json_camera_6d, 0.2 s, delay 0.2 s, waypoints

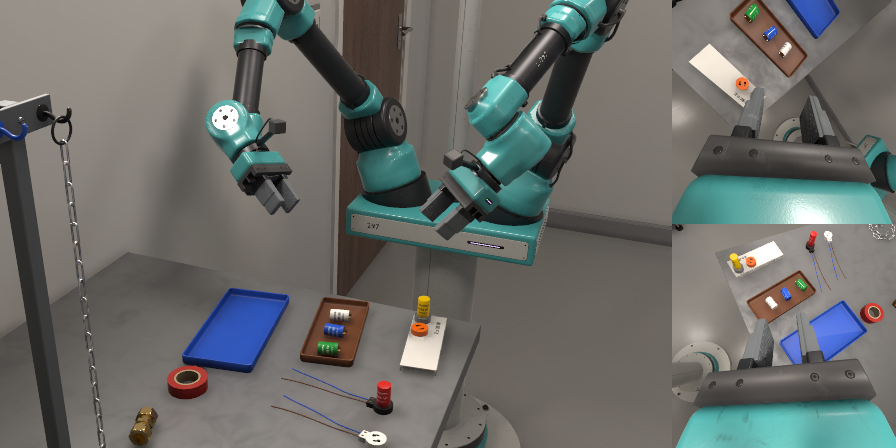R -97 -39 1381, 54 77 -35, -62 8 -78, 32. L 176 -6 1325, -71 68 19, -35 -57 74, 46. Camera 1574, 2 -91 -40
{"right": {"position": [-0.097, -0.039, 1.381], "rotation": [0.569, -0.638, -0.519, -0.621, 0.081, -0.780], "gripper": 0.032}, "left": {"position": [0.176, -0.006, 1.325], "rotation": [-0.617, -0.457, -0.641, -0.349, -0.572, 0.743], "gripper": 0.046}}

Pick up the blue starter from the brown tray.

{"right": {"position": [-0.078, -0.002, 1.359], "rotation": [0.578, -0.726, -0.371, -0.356, 0.185, -0.916], "gripper": 0.032}, "left": {"position": [0.095, 0.041, 1.313], "rotation": [-0.673, -0.559, -0.485, -0.151, -0.538, 0.829], "gripper": 0.046}}
